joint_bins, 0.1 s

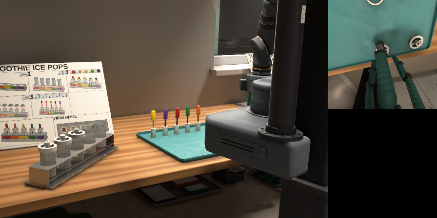R joints 85 -57 28 131 -5 25 -55, 320 -286 54, 0 1 -100, 33 -94 -1, 67. Torso joints 699. Base. Camera -497 865 445, 73 -64 -23, -65 -76 2

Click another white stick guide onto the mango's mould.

129 128 131 128 129 125 128 133 128 128 128 128
